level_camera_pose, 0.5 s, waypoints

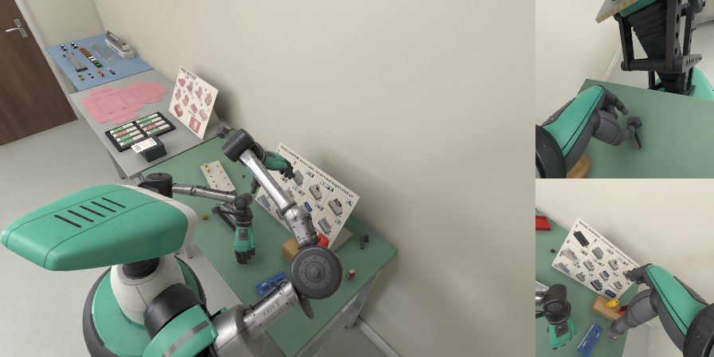R -2 621 627, 0 100 0, 77 0 64, 96, tips 15 -12 123, 21 106 124, 4 106 125, -13 107 122, -28 104 102. L -109 989 598, 0 100 1, 0 -1 100, 14, tips 15 -26 124, 15 -67 125, 7 -44 74, -10 -41 66, -21 -40 59. Base. Camera 1036, -1 70 72, 100 1 0
R499655407500600500577500564096t500500500i500500500m500500500r500500500l500500500 L473747399500600501500499600014t500500500i500500500m500500500r500500500l500500500 B500500500

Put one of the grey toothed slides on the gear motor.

L473750399500600501501499600005t500493500i500507500l500500499
